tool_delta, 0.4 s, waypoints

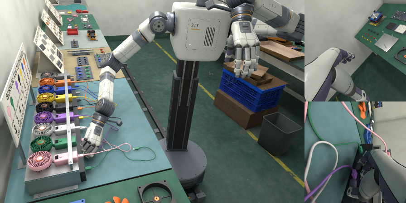R -266 772 751, -59 78 -22, 28 -6 -96, 14, tips 17 26 107, 17 68 108, 6 43 74, -10 40 69, -22 40 58. L 277 293 691, 0 100 0, -4 0 100, 96, tips 15 12 123, 21 -106 124, 4 -106 125, -13 -107 122, -28 -104 102. Base. Camera 791, 3 54 84, 100 -5 0

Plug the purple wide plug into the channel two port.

R513500494502496492500t500500500i500500500m500500500r500500499l500500501 L500500500 B500500500
